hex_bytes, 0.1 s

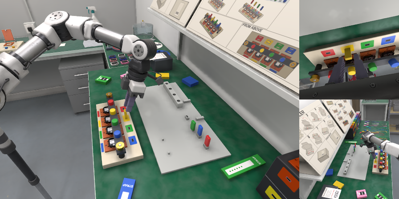R -89 426 536, -31 94 -11, 31 -1 -95, 23. Base. Camera 506, -1 59 80, 100 2 0

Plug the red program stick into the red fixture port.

86E86B79175E82972DCAF800800800
